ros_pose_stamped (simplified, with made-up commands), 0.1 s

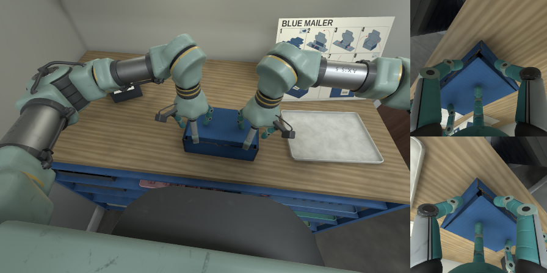R 439 -87 967, 1 5 -100, -18 98 5, 65, tips 0 -41 147, 35 20 146, -35 21 147. L 444 87 967, 0 -5 -100, 27 96 -4, 66, tips 0 42 147, 35 -20 146, -35 -21 147. Base. Head 7 55. Camera 99 9 1430, 57 7 -82, 13 -99 0
right_pose: {position: {x: 0.4394, y: -0.0872, z: 0.9667}, orientation: {x: -0.088, y: 0.996, z: 0.024, w: 0.006}}
right_gripper: {position: 0.0653}
right_thumb: {thumb_x: 0.0000, thumb_y: -0.0409, thumb_z: 0.1468}
right_index: {index_x: 0.0349, index_y: 0.0199, index_z: 0.1465}
right_middle: {middle_x: -0.0349, middle_y: 0.0213, middle_z: 0.1467}
left_pose: {position: {x: 0.4440, y: 0.0872, z: 0.9670}, orientation: {x: 0.134, y: 0.991, z: -0.023, w: 0.005}}
left_gripper: {position: 0.0664}
left_thumb: {thumb_x: 0.0000, thumb_y: 0.0417, thumb_z: 0.1466}
left_index: {index_x: 0.0353, index_y: -0.0204, index_z: 0.1462}
left_middle: {middle_x: -0.0352, middle_y: -0.0212, middle_z: 0.1466}
base: {forward: 0.0000, left: 0.0000, turn_left: 0.000}
head: {pan: 0.128, tilt: 0.959}

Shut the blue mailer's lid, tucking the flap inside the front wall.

right_pose: {position: {x: 0.4364, y: -0.0864, z: 0.9555}, orientation: {x: -0.087, y: 0.996, z: -0.004, w: -0.033}}
right_gripper: {position: 0.0640}
right_thumb: {thumb_x: 0.0000, thumb_y: -0.0412, thumb_z: 0.1469}
right_index: {index_x: 0.0353, index_y: 0.0209, index_z: 0.1465}
right_middle: {middle_x: -0.0327, middle_y: 0.0211, middle_z: 0.1465}
left_pose: {position: {x: 0.4414, y: 0.0866, z: 0.9559}, orientation: {x: 0.129, y: 0.991, z: 0.003, w: -0.034}}
left_gripper: {position: 0.0655}
left_index: {index_x: 0.0360, index_y: -0.0205, index_z: 0.1462}
left_middle: {middle_x: -0.0331, middle_y: -0.0212, middle_z: 0.1458}
base: {forward: -0.0001, left: 0.0000, turn_left: 0.000}
head: {pan: 0.130, tilt: 0.958}
